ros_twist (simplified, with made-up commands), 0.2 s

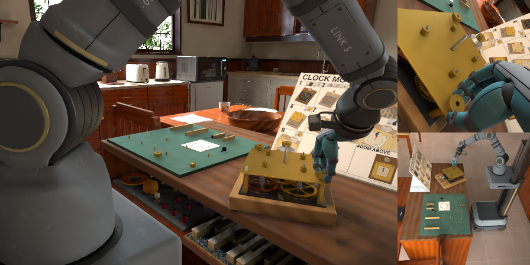R 517 -117 100, 1 0 -100, 72 70 1, 16, tips 12 23 104, 20 52 105, 6 50 105. Base. Camera -28 -344 323, 65 71 -26, 74 -67 1

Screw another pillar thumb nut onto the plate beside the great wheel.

twist: {linear: {x: -0.003, y: -0.009, z: -0.001}, angular: {x: 0.02, y: 0.01, z: -1.45}}
gripper: {position: 0.001}
thumb: {thumb_x: 0.000, thumb_y: 0.000, thumb_z: 0.000}
index: {index_x: 0.000, index_y: 0.000, index_z: 0.000}
middle: {middle_x: 0.000, middle_y: 0.000, middle_z: 0.000}
cmd_vel: {linear: {x: 0.000, y: 0.000}, angular: {z: 0.00}}
